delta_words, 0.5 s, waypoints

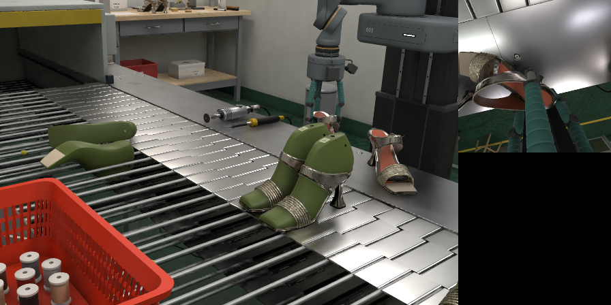R 269 425 1427, 0 100 0, -92 0 38, 69. Camera 485, 1 34 94, 100 -3 0

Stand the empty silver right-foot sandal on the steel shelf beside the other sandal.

R right 0 tipaway 0 open 34
